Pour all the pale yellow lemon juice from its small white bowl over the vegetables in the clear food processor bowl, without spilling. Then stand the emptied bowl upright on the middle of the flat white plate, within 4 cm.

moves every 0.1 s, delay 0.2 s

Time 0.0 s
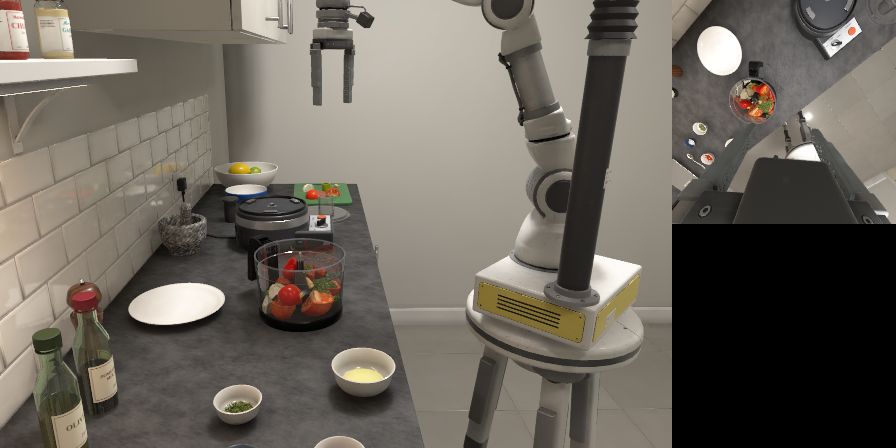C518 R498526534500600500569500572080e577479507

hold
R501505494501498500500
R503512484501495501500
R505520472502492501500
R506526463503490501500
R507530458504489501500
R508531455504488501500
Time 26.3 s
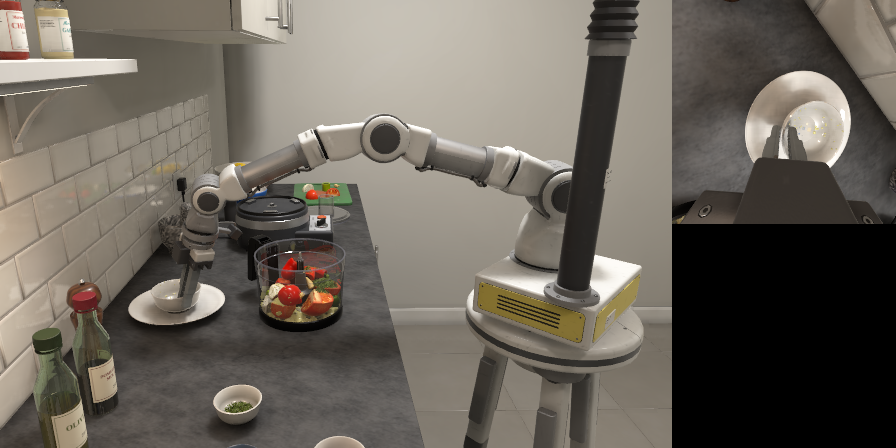C518 R420624498470595512442472577018e520538498

hold
R500498500
R502489499
R504478498
R506465498
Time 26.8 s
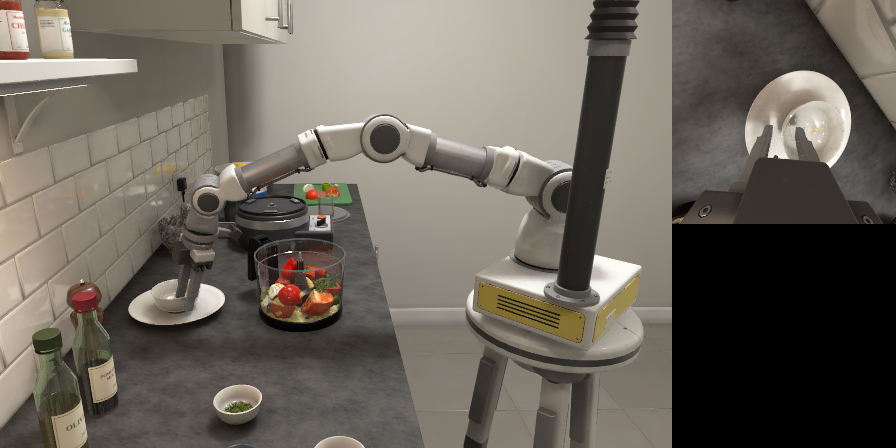C518 R421624498471595512442472577033e520538498

R506456498
R506450498
R505451498
R503456498
R502466499
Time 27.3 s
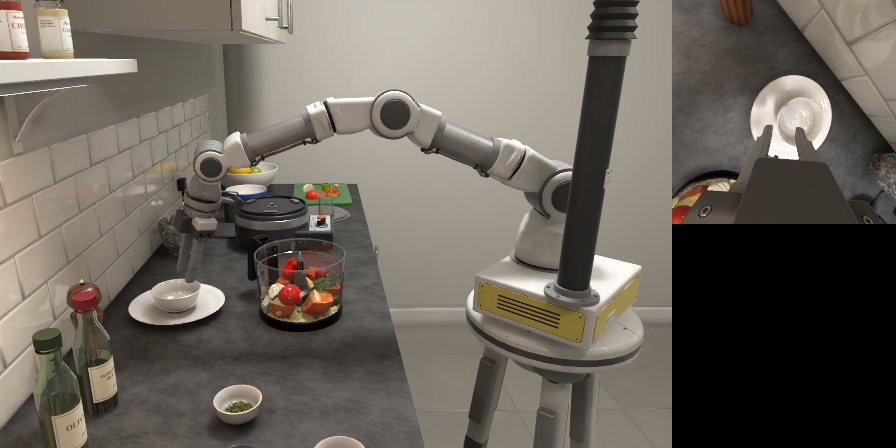C518 R423605497470595512442472577033e525526498

R501481499
hold
hold
hold
hold
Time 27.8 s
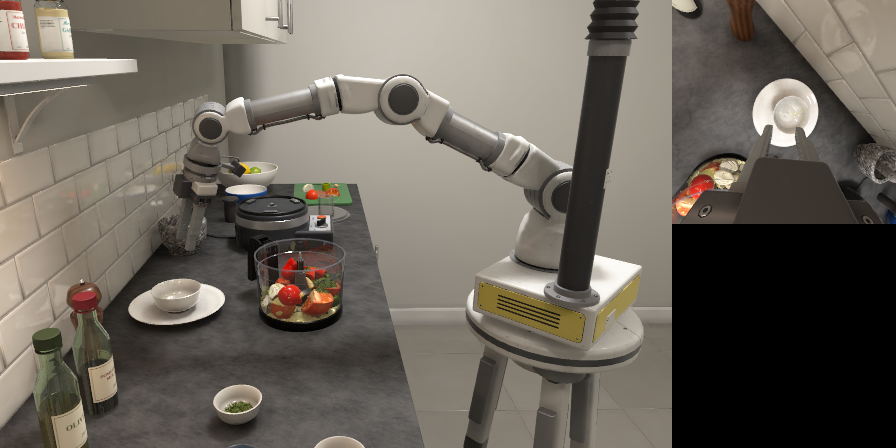C518 R424591497470595512442472577033e528521498

hold
hold
hold
hold
hold
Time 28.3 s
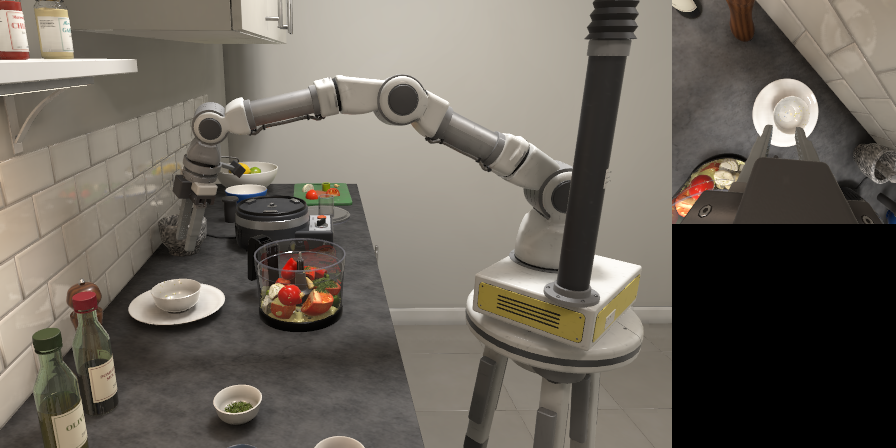C518 R424591497470595512442472577033e527521498

hold
hold
hold
hold
hold
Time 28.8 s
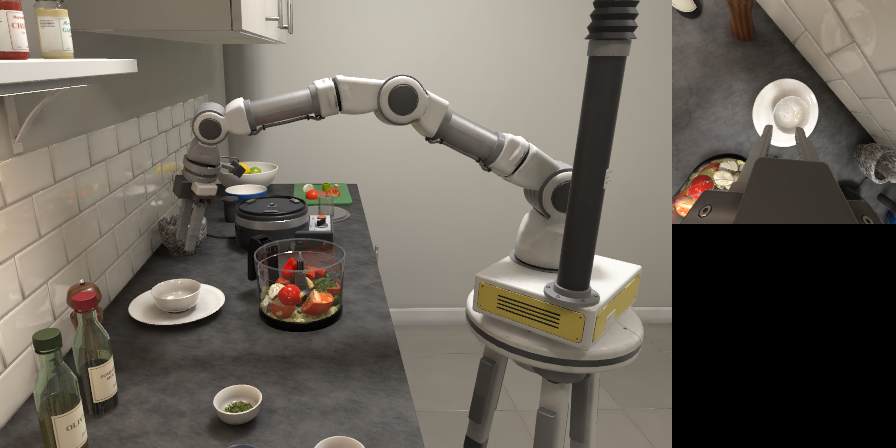C518 R424591497470595512442472577033e527521498

hold
hold
hold
hold
hold
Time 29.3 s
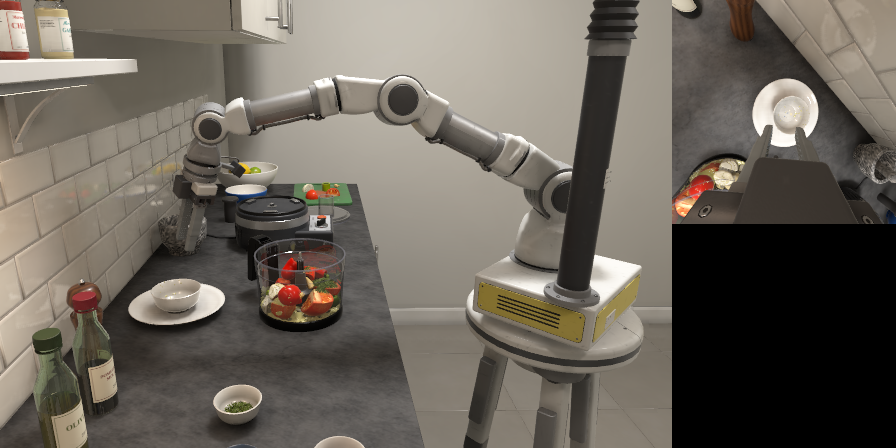C518 R424591497470595512442472577033e527521498

hold
hold
hold
hold
hold
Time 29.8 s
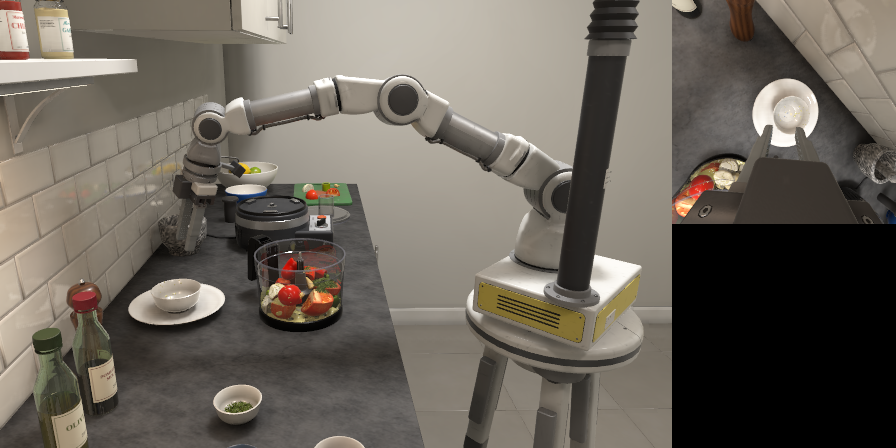C518 R424591497470595512442472577033e527521498

hold
hold
hold
hold
hold
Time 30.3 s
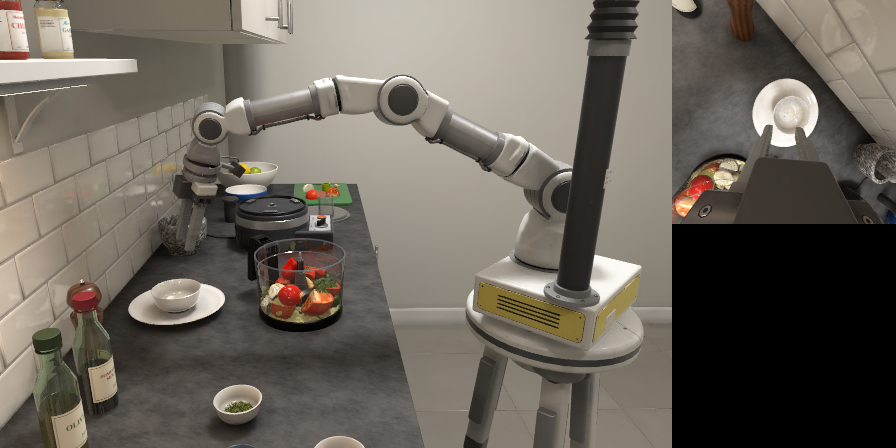C518 R424591497470595512442472577033e527521498

hold
hold
hold
hold
hold
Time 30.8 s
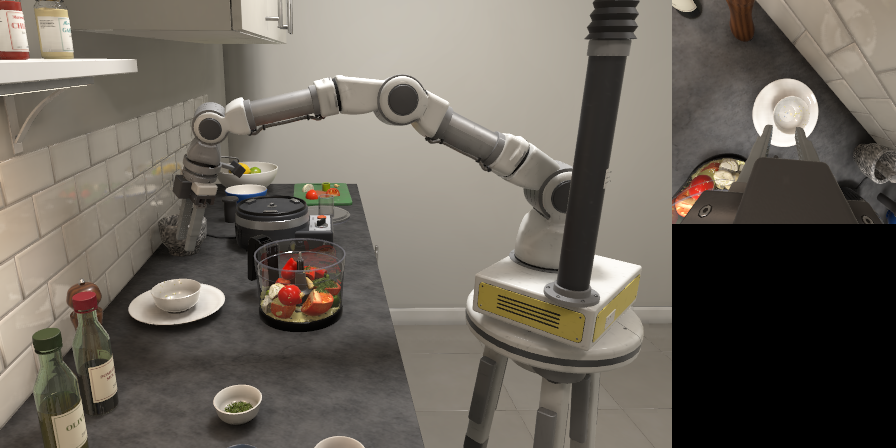C518 R424591497470595512442472577033e527521498

hold
hold
hold
hold
hold
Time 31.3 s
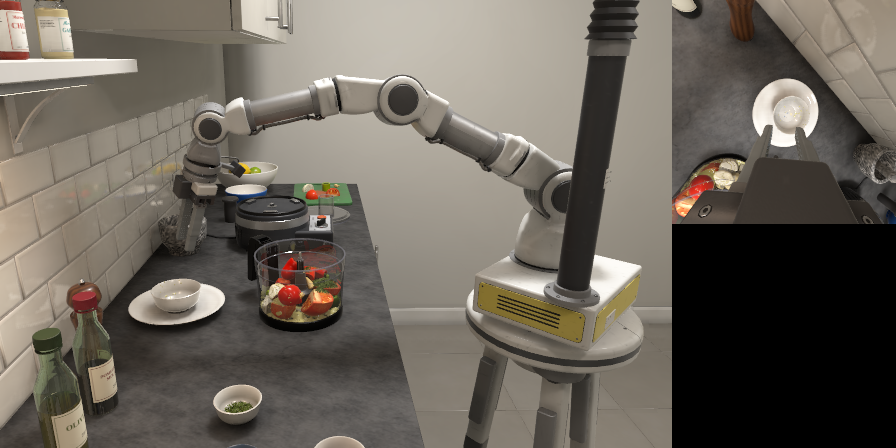C518 R424591497470595512442472577033e527521498

hold
hold
hold
hold
hold
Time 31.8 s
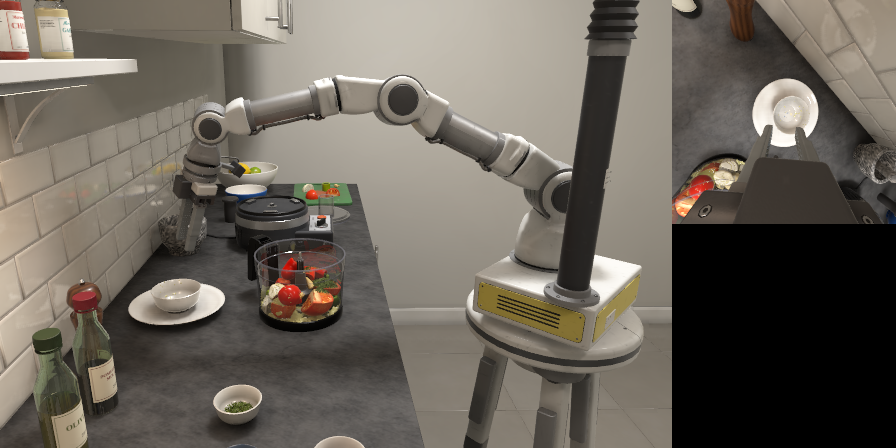C518 R424591497470595512442472577033e527521498

hold
hold
hold
hold
hold
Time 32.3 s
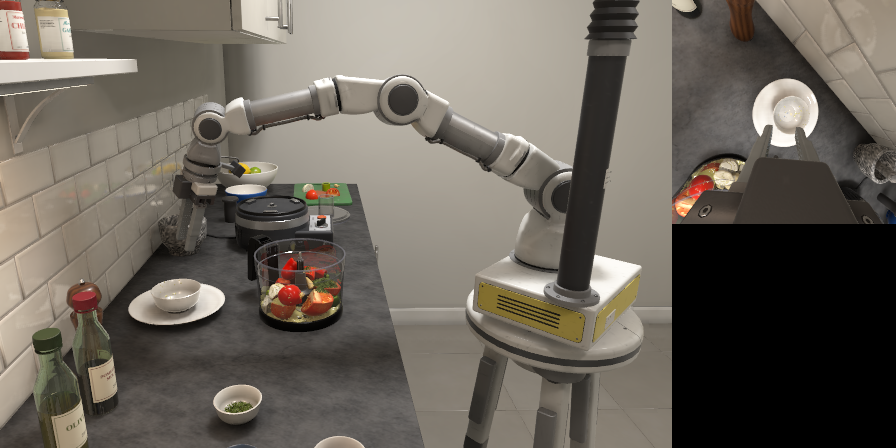C518 R424591497470595512442472577033e527521498

hold
hold
hold
hold
hold
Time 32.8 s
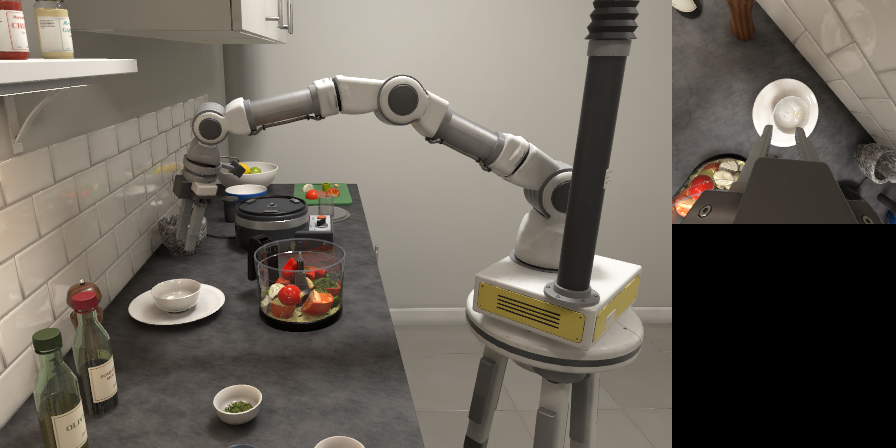C518 R424591497470595512442472577033e527521498

hold
hold
hold
hold
hold
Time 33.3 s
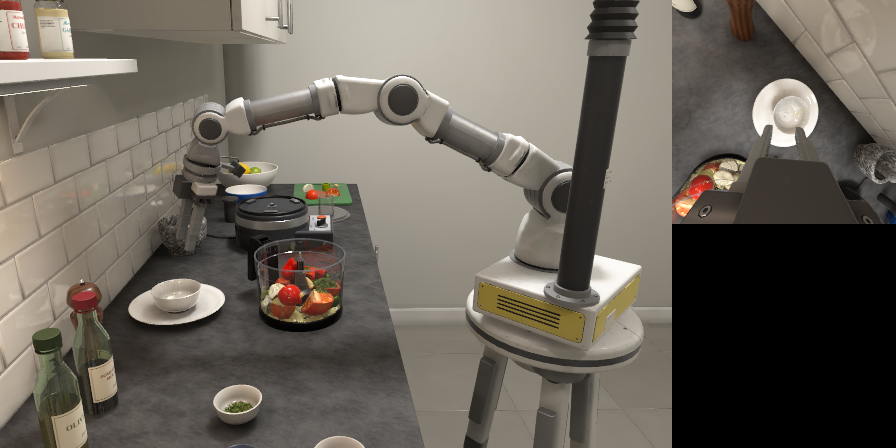C518 R424591497470595512442472577033e527521498

hold
hold
hold
hold
hold
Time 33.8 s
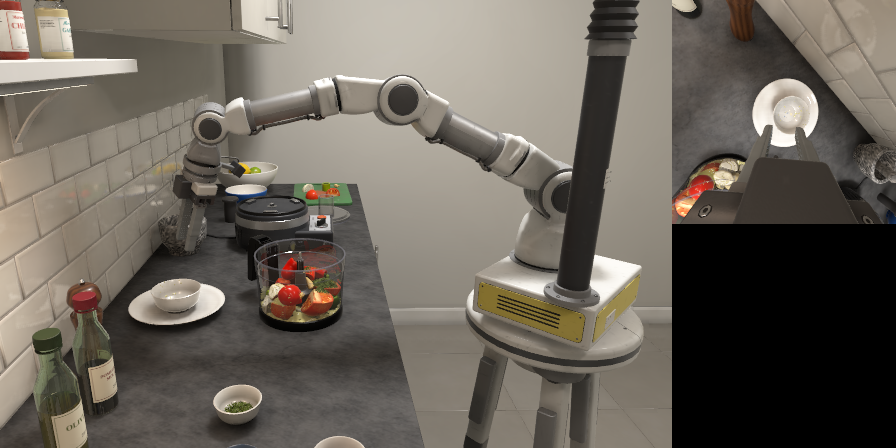C518 R424591497470595512442472577033e527521498

hold
hold
hold
hold
hold
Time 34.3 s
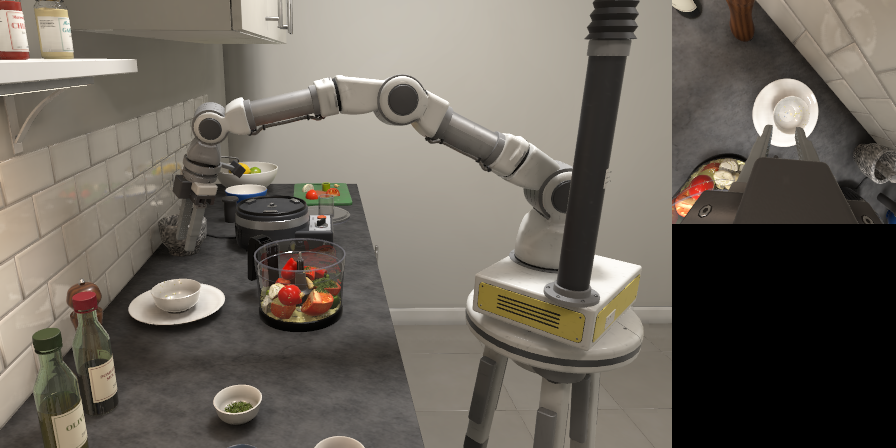C518 R424591497470595512442472577033e527521498

hold
hold
hold
hold
hold
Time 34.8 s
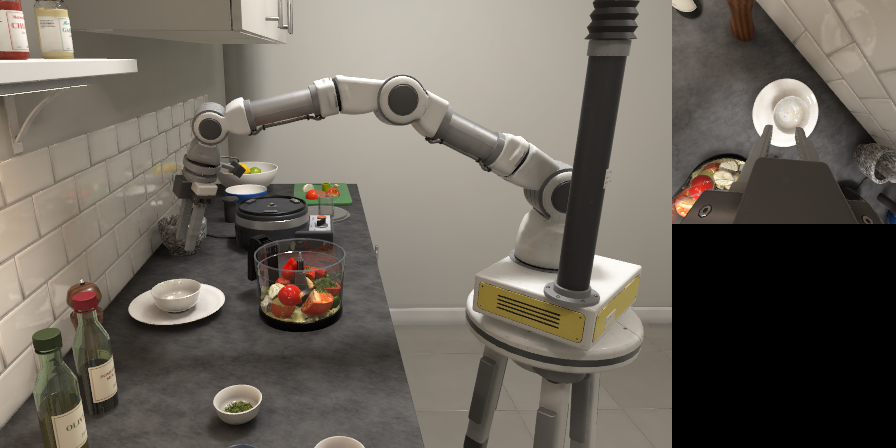C518 R424591497470595512442472577033e527521498

done
